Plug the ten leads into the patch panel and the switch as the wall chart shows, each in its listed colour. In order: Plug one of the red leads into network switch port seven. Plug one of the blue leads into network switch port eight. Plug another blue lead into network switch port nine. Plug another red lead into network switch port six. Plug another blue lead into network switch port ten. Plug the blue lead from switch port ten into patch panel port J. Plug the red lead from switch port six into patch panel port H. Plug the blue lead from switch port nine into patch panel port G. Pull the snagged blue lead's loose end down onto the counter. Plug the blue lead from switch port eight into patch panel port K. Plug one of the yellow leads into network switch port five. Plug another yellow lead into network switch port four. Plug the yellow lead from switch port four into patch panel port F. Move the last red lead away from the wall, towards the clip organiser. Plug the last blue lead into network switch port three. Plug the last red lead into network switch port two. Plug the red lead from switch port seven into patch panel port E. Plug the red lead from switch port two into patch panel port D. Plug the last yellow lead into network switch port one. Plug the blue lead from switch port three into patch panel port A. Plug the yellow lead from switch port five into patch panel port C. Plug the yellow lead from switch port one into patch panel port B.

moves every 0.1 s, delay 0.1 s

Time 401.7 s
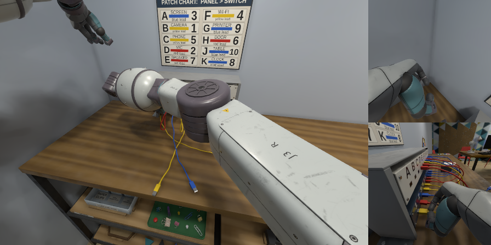C535 R469598419520584550593500463000t523549634i527568636m509555592e510544324 L416522421531584545582500443014t524466633i526417635m508446593e367498281 E495534

R504502511t504520487i504478485
R503502509i502479487m500500496
Rm500500496
Rm500500496
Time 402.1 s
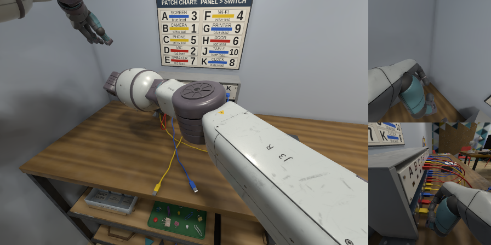C534 R469599421520584551593500463000t524550633i528566635m509554588e508544323 L416522421531584545582500443014t524466633i526417635m508446593e367499281 E495534

Rm500500496
Rm500500496
Rm500500496
Rm500501497
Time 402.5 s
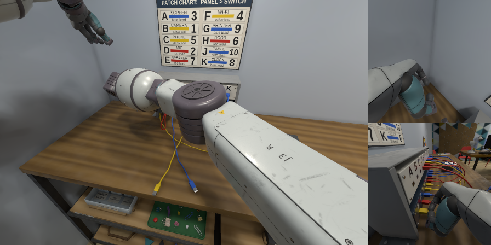C534 R469599421520584551593500463000t524550633i528566635m509554583e508544323 L416522421531584545582500443014t524466633i526417635m508446593e367499281 E495534

Rm500501498
R503502506t504519488i505480487
R501501503t503512492i503488492m500500502
R499500499t501496498i500504498m500500507
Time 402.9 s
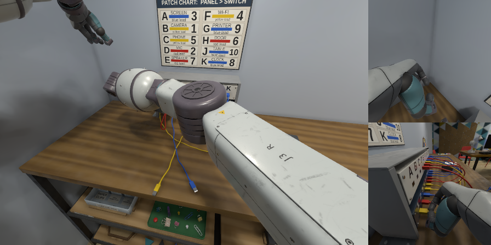C534 R469599421520584551593500463000t524550633i528566635m509555580e509544323 L416522421531584545582500443014t524466633i526417635m508446593e367499281 E495534

R499500498t500486500i498515500m500502509
R499499498t501484501i498516501m500499509
R499495494t500486502i498516501m500499506
R498490488t500495501i499511501m500499504
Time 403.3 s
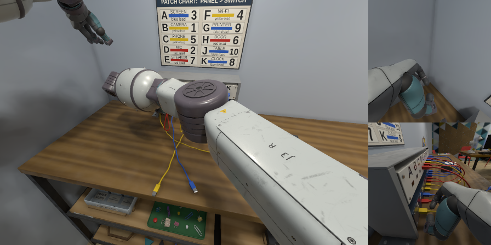C535 R468598419520584551593500463011t524536633i526579635m509555590e509544323 L416523421531584545582500443014t524466633i526417635m508446593e367498280 E495534

R497481481i499507501e519482506
R496474476t500501500i500499500e517468505
R495463474i500495500e514453501
R496455475499500500500e509446497
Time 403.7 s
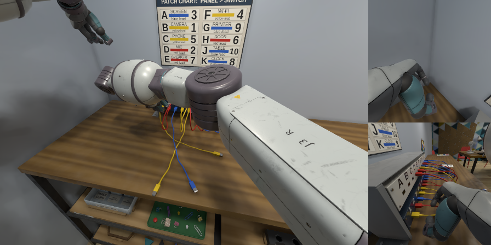C535 R466590411520583551593501463016t524534633i525586635m509555592e515536325 L416522421531584545582500443014t524466633i526417635m508446593e367498280 E495534

R500449480499499500500e510445494 Le500499500
R507448486499498500500i500499500e514449494
R520452493498495500500e531457497
R531456499498492500500e543461499
